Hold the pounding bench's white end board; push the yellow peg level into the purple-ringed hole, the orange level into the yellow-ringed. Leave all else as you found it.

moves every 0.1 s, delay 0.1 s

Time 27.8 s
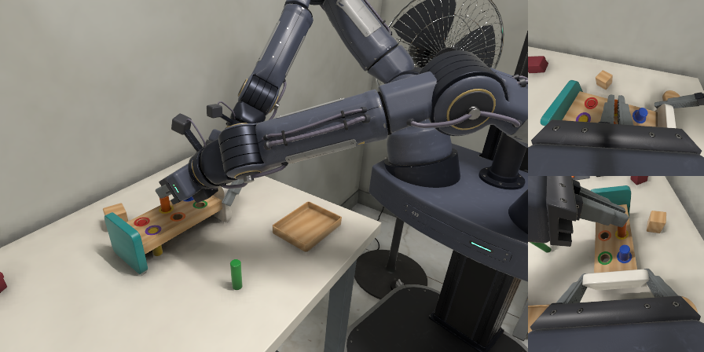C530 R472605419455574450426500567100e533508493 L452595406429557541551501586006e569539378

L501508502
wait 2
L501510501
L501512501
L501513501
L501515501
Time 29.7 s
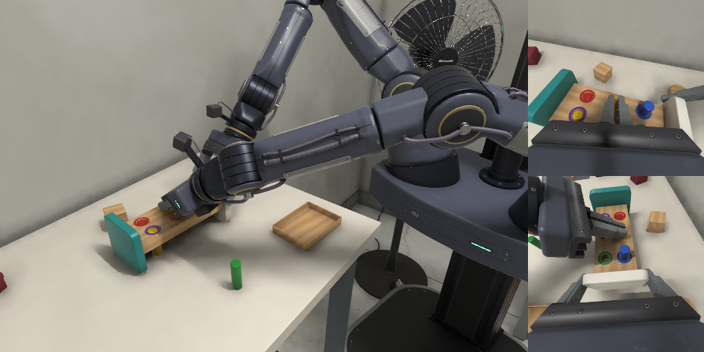C530 R472606419454574450426500567100e533508494 L452603406429557542551500586006e568543377

hold
hold
R502501501500500500510 L504494498499500500519
L507481496499500500540
L513466493500500500540
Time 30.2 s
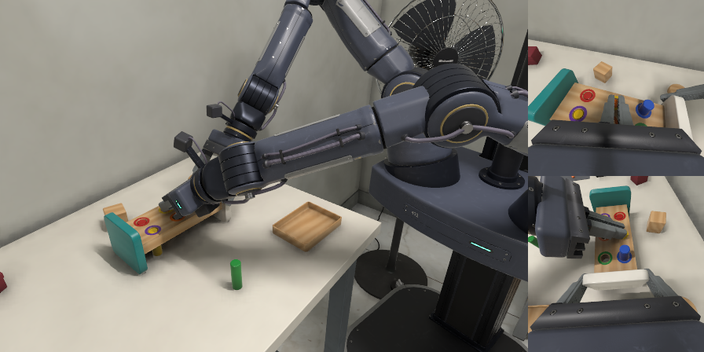C530 R472605419454574450426500567100e533508494 L453600405429557542551501586006e569540376

L519464491500500500540
L522464488500500500540
R501498500 L523466487500500500540
R504494503e505493498 L520472488500500500531
R507489506e511491501 L516480491
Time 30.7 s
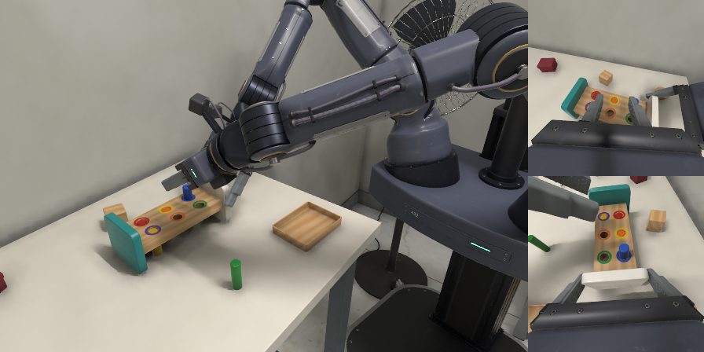C530 R472605420455574450426500567110e534507494 L464582399429557541551500586053e579520370

R511481511e518495516 L509489496
R514474514 L504496499
R516469517
R517466517
R516464516
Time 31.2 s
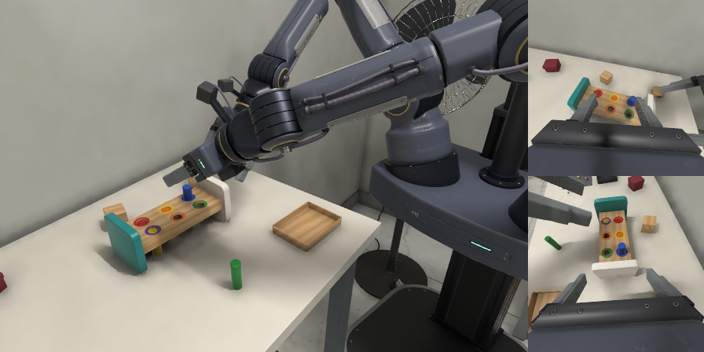C530 R480591428454574451426500567110e549505507 L466579398429557542551500586070e581517369

R514468513500500500500
R510477509 L501500500
R505489504
hold
hold
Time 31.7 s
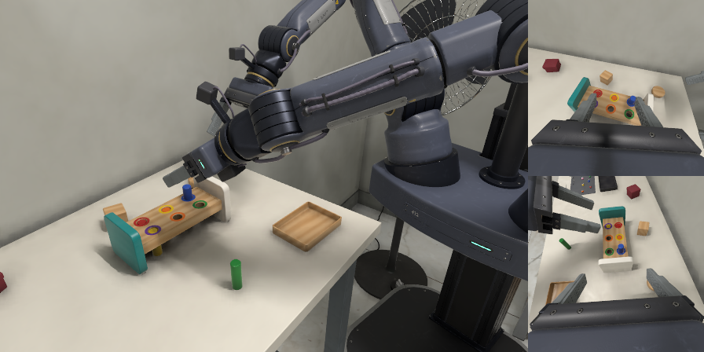C530 R483581432455574451426500567110e559507514 L466579398429557542551500586070e581518369

hold
hold
hold
hold
hold
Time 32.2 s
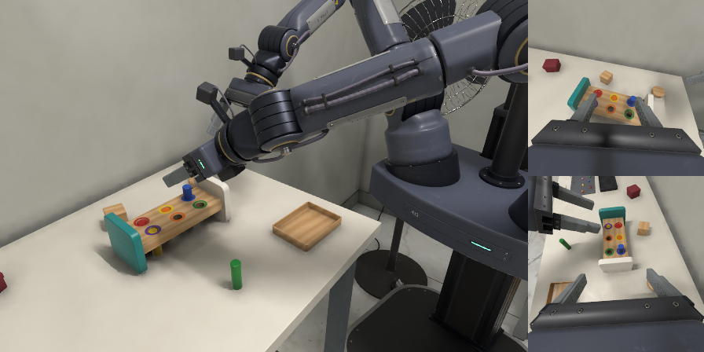C530 R483581432455574451426500567110e559507514 L466579398429557542551500586070e581517369

hold
hold
hold
hold
hold
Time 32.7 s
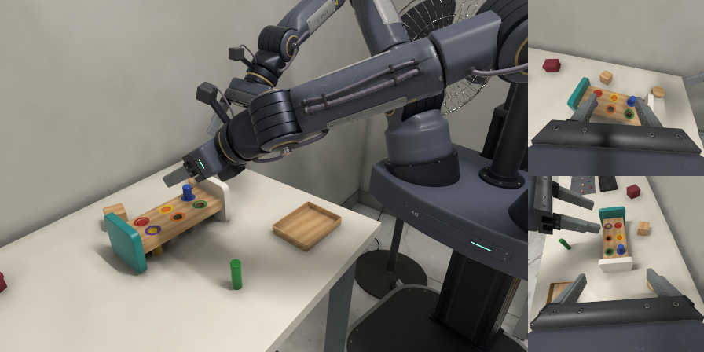C530 R483581432455574451426500567110e559507514 L466579398429557542551500586070e581517369

done
